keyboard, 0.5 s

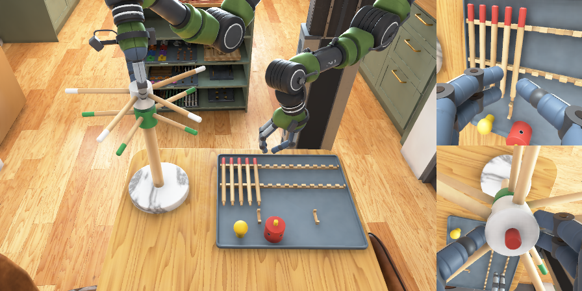R -175 435 647, -2 100 4, -31 -4 95, 42, tips 0 -28 144, 12 31 147, -12 31 146. L 150 667 686, -35 94 0, 94 35 -1, 13, tips 0 15 145, 12 -14 146, -12 -14 147. Base. Camera 1762, 0 69 72, 100 0 0

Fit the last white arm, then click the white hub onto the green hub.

R> d1 f22 w1 x15 L> d1 r1 w1
